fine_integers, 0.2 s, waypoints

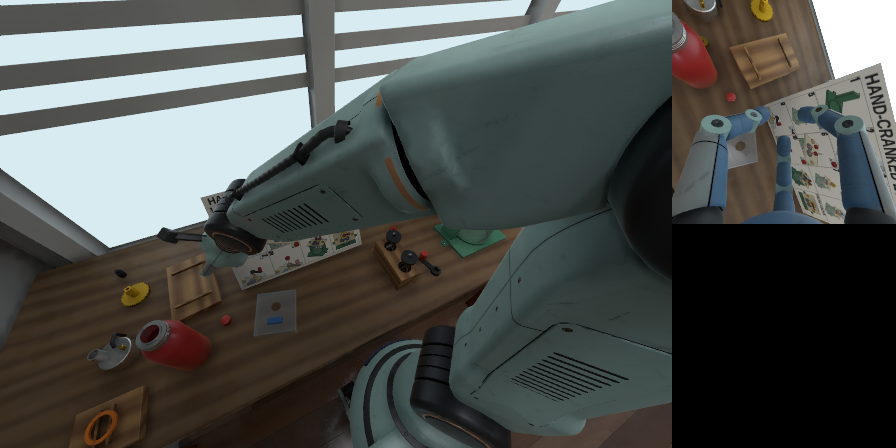R 386 288 251, 50 34 -80, 66 -74 9, 37, tips 0 -27 147, 23 13 146, -23 13 147. Base. Head -25 50. Camera 39 177 666, 58 -27 -76, -42 -91 0
38639,28754,25138,-26450,-10585,-9377,3734,0,-2685,14681,2295,1334,14640,-2311,1320,14653,0,0,0,-4370,8709

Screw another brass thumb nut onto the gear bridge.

38809,35119,24063,-25664,-11405,-8999,3735,0,-2688,14678,2304,1299,14634,-2259,1359,14670,0,23,0,-4351,8723
